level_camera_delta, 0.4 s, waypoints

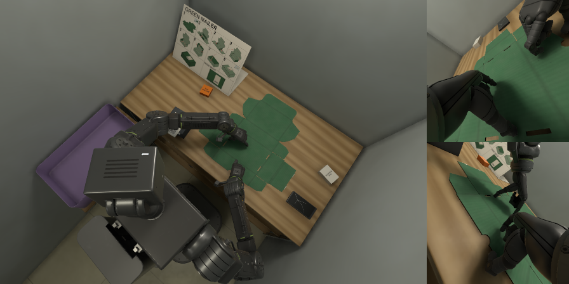R 111 1198 244, 3 99 10, 27 -11 96, 30, tips 13 10 91, 13 68 91, 5 37 62, -9 34 56, -18 33 50. L 139 1193 394, 1 100 0, -94 1 34, 61, tips 12 12 102, 13 -88 104, 5 -37 63, -8 -34 56, -18 -32 50. Base. Camera 1223, 1 95 32, 100 -1 0

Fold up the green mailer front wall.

R508507510500500500499t500500500i500500500m500500500r500500501l500500500 L497515498500502501485t497493501i505513504m500500500r500500500l500500500 B500500500
